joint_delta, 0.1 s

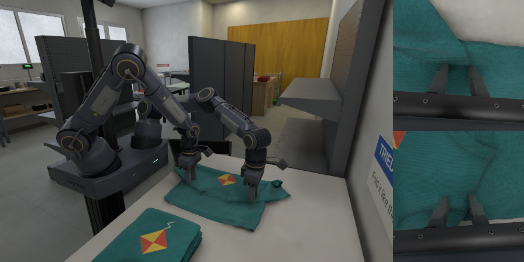R joints -29 53 5 105 -35 38 63, 388 25 821, 0 1 -100, 0 -100 -1, 33. L joints -5 80 33 42 -54 76 -146, 643 24 820, 0 0 -100, 0 -100 0, 33. Torso joints 503. Base. Camera 770 -631 1302, -44 83 -33, 89 46 -3

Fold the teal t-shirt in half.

R499503498501499496502500 L501502499500500498500500 B500500500
